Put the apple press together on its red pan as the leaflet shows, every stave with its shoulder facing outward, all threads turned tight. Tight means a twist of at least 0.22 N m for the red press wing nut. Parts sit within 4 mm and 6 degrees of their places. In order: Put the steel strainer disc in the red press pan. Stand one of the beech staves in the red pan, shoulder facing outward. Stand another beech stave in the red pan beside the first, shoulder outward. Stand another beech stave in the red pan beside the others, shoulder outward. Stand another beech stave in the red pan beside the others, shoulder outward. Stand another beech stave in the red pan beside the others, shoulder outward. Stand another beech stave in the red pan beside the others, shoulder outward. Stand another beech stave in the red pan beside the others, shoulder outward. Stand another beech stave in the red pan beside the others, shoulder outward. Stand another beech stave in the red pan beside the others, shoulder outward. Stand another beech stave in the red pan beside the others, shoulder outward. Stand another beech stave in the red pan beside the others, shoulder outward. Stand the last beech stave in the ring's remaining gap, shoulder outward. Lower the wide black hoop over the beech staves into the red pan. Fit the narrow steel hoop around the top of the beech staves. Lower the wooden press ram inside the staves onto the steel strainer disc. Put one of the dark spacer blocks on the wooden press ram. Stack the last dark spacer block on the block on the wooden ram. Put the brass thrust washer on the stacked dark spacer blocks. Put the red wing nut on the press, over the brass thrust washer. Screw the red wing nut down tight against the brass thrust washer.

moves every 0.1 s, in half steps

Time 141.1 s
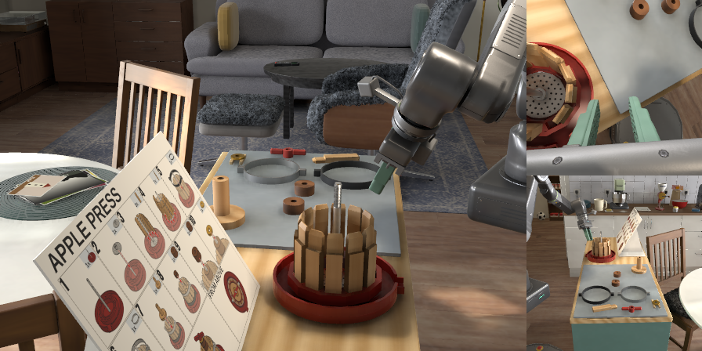C521 R545601502480587545548468582033e612498527

R480512601496498462500
R479516603496498464500
R479516605496498466500
R479518605494498466500
R479520605493498469500
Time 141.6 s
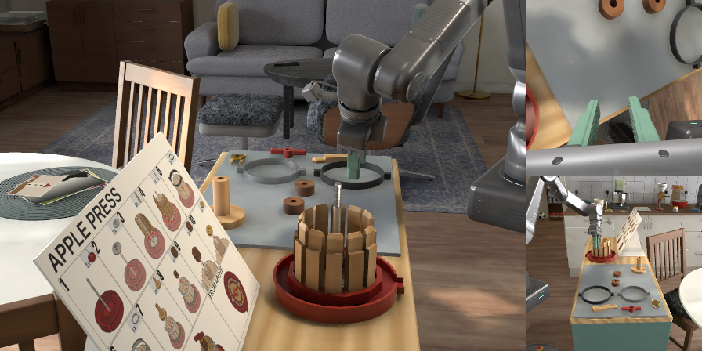C521 R539606530509591541534459585033e601496539

R481520605493498471500
R483520604493496471500
R485520606491496473500
R487518606489496473500
R489516605487496474500
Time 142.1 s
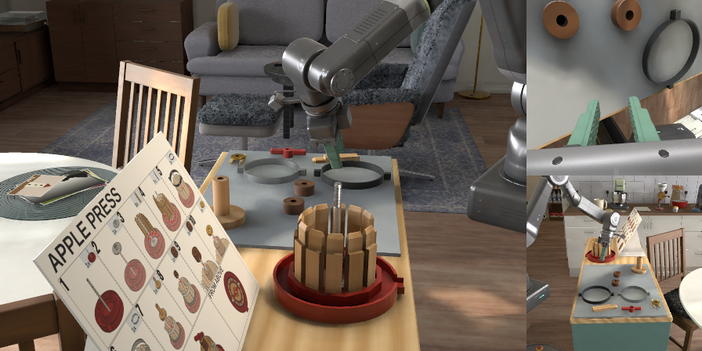C521 R535611559531589533519460590033e587499552

R489516605488496476500
R489514605486494476500
R491514605484494476500
R493512605484494476500
R494512607482492477500
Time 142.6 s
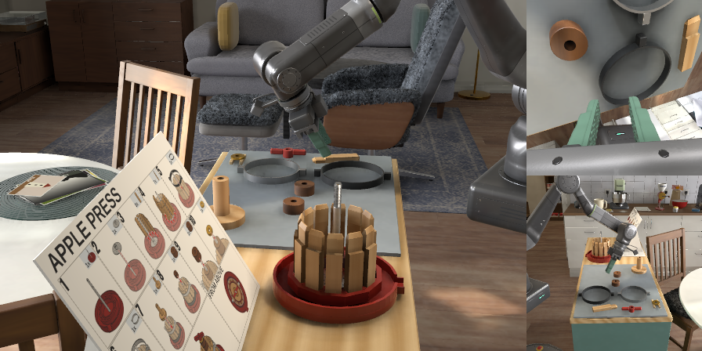C521 R532616587550584522507471596033e575506567

R491512605480490479500
R493514605480490479500
R495514604480492479500
R496516606480492479500
R499520604481492481500
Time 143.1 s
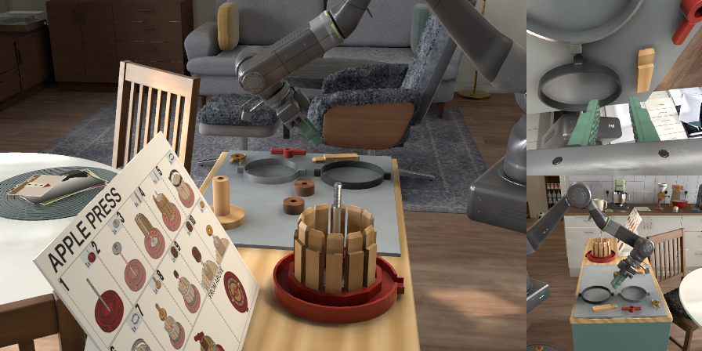C521 R530620616565575510495491599033e563518586

R502524595481494483500
R506526572486496486500
R508526537
R508518509500498498500
hold
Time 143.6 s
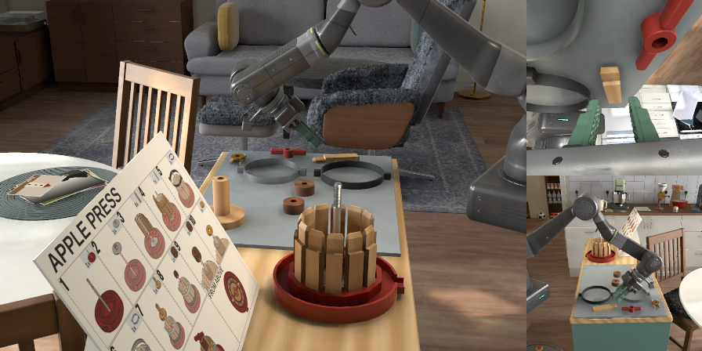C521 R531626628571570506492500600033e557528597

R502500500
hold
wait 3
R506498497
hold
hold
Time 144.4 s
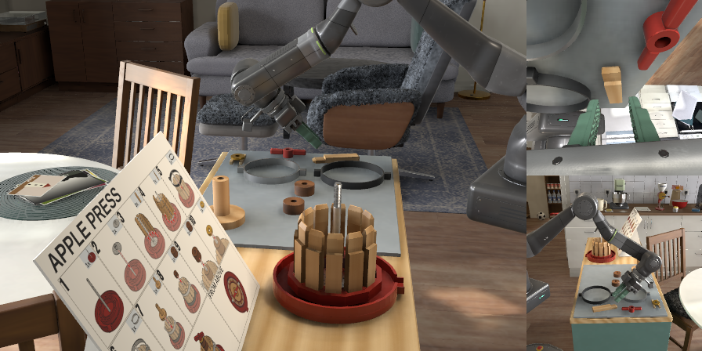C521 R531626628571571506492500600033e557528596

hold
R506510499
R508522499
R510530500
R512534500
R512532500
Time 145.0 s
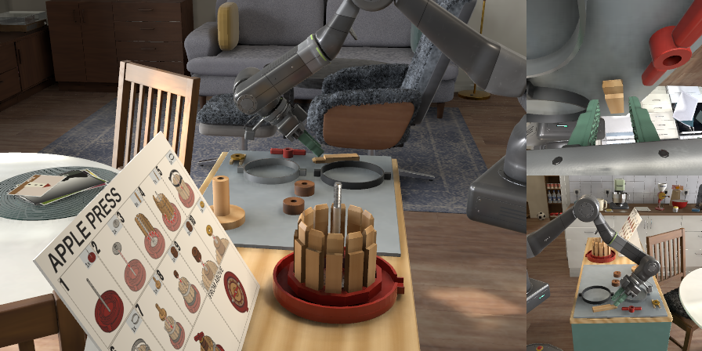C521 R532632628571570506492500600033e555531597

R510524500
R506512501
hold
hold
R502498502500498502467
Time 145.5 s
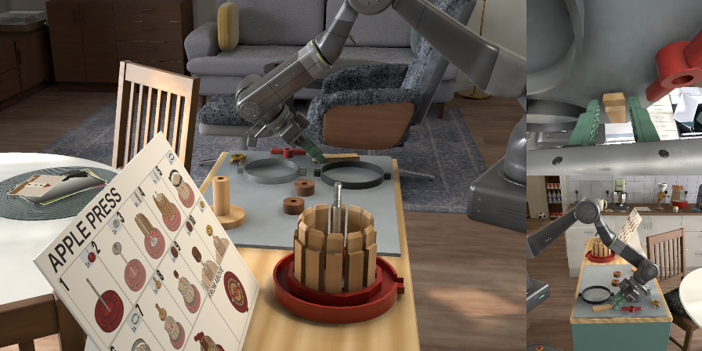C521 R533636628571571506491500600033e554532597

hold
R502500500500500500500
R502500500
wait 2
R502496500
R502484500
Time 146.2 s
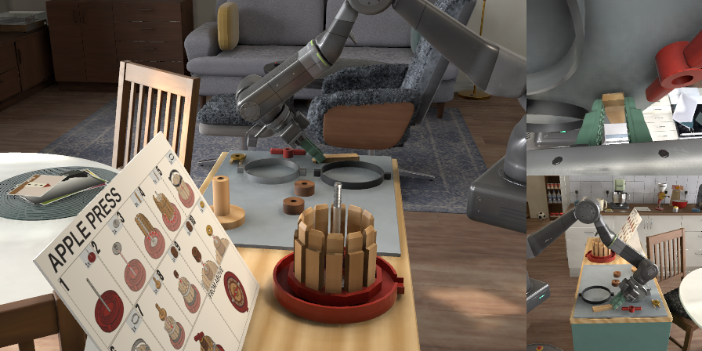C521 R533636628570571507491500600023e554532597

R504470497500500502500
R505456479503500506500
R505448455506500511500
R506450430511500516500
R507458412514502520500
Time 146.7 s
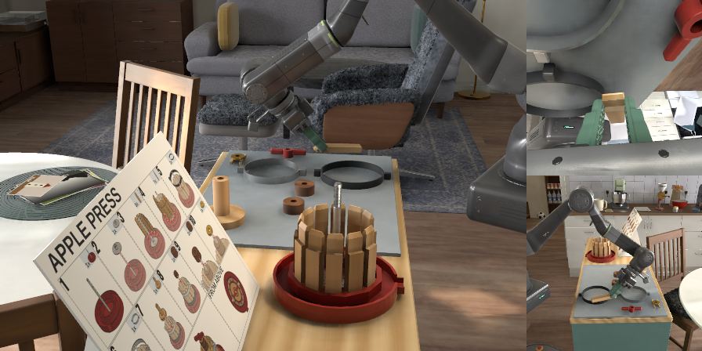C521 R534625619565576510491494599023e562520590

R510466401516502524500
R512470401516502526500
R514474400515502526500
R511478399513502528500
R511480397511502529500
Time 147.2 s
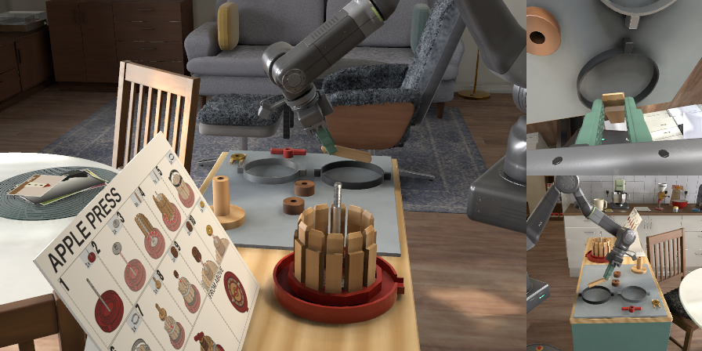C521 R536618591545586522496478597023e576504571

R513480396509502529500
R513480398507502529500
R511482399507500531500
R511482397505500532500
R513484394501500530500
